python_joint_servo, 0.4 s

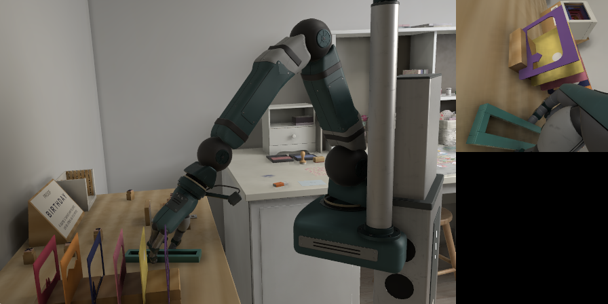R joints -61 15 123 0 -34, 317 451 834, 37 -1 -93, 5 100 1, 26, tips 13 18 124, 15 73 125, 7 43 69. Torso joints 468. Base. Camera -243 1054 1204, 53 -83 -19, -85 -53 -4
arm.servo_j([-1.063, 0.258, 2.148, -0.006, -0.585])
arm.gripper.move(0.026)
arm.move_thumb(0.013, 0.018, 0.124)
arm.move_index(0.015, 0.073, 0.125)
arm.move_middle(0.007, 0.043, 0.069)
torso.move(0.468)
base.move(0.000, 0.000, 0.000)

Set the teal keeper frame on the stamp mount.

arm.servo_j([-1.031, 0.280, 2.082, 0.124, -0.175])
arm.gripper.move(0.010)
arm.move_thumb(0.015, 0.022, 0.124)
arm.move_index(0.016, 0.068, 0.124)
arm.move_middle(0.007, 0.044, 0.067)
